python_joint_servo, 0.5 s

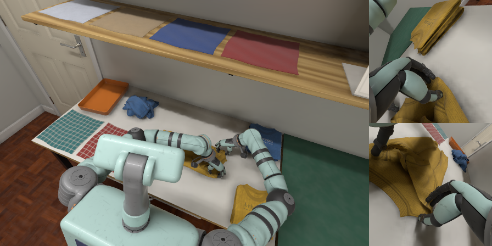R joints 74 52 -49 76 128 -84 -30, 605 -159 816, 0 1 -100, 9 100 1, 28, tips 12 19 104, 18 59 105, 3 60 105. L joints 87 19 -64 86 96 -71 12, 467 -156 815, 0 1 -100, -3 100 1, 28, tips 13 -20 104, 18 -60 105, 4 -60 105. Torso joints 142. Base. Camera -2 -145 1641, 64 22 -74, 38 -92 5
right.servo_j([1.300, 0.906, -0.860, 1.321, 2.227, -1.466, -0.519])
right.gripper.move(0.028)
right.move_thumb(0.012, 0.019, 0.104)
right.move_index(0.018, 0.059, 0.105)
right.move_middle(0.003, 0.060, 0.105)
left.servo_j([1.527, 0.332, -1.120, 1.505, 1.676, -1.231, 0.205])
left.gripper.move(0.028)
left.move_thumb(0.013, -0.020, 0.104)
left.move_index(0.018, -0.060, 0.105)
left.move_middle(0.004, -0.060, 0.105)
torso.move(0.142)
base.move(0.000, 0.000, 0.000)

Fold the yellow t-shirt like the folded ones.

right.servo_j([1.297, 0.897, -0.861, 1.309, 2.223, -1.465, -0.527])
right.gripper.move(0.022)
right.move_thumb(0.012, 0.023, 0.104)
right.move_index(0.018, 0.055, 0.105)
right.move_middle(0.003, 0.057, 0.105)
left.servo_j([1.522, 0.330, -1.121, 1.498, 1.674, -1.228, 0.196])
left.gripper.move(0.022)
left.move_thumb(0.013, -0.023, 0.104)
left.move_index(0.018, -0.056, 0.105)
left.move_middle(0.004, -0.056, 0.105)
